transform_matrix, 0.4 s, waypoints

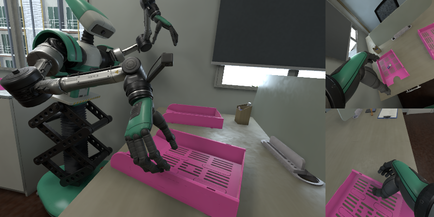R 642 -539 108, 62 7 -78, -18 -95 -24, 52, tips 15 13 124, 21 80 125, 4 80 125, -13 81 122, -27 83 109. L 512 31 428, 0 0 -100, -100 0 0, 96, tips 15 12 123, 21 -106 124, 4 -106 125, -13 -107 122, -28 -104 102. Camera 671 -852 287, -15 96 -24, 98 17 7
right matrix: 0.759 -0.185 0.625 0.642 -0.293 -0.953 0.074 -0.539 0.582 -0.239 -0.777 0.108; gripper: 0.052; thumb: 0.015 0.013 0.124; index: 0.021 0.080 0.125; middle: 0.004 0.080 0.125; ring: -0.013 0.081 0.122; little: -0.027 0.083 0.109
left matrix: 0.001 -1.000 -0.001 0.512 -1.000 -0.001 0.000 0.031 0.000 0.001 -1.000 0.428; gripper: 0.096; thumb: 0.015 0.012 0.123; index: 0.021 -0.106 0.124; middle: 0.004 -0.106 0.125; ring: -0.013 -0.107 0.122; little: -0.028 -0.104 0.102

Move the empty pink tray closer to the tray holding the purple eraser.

right matrix: 0.751 -0.192 0.632 0.641 -0.302 -0.951 0.070 -0.538 0.588 -0.243 -0.772 0.094; gripper: 0.043; thumb: 0.015 0.023 0.124; index: 0.021 0.075 0.125; middle: 0.004 0.078 0.125; ring: -0.013 0.075 0.122; little: -0.027 0.077 0.109
left matrix: 0.001 -1.000 -0.001 0.512 -1.000 -0.001 0.000 0.032 0.000 0.001 -1.000 0.428
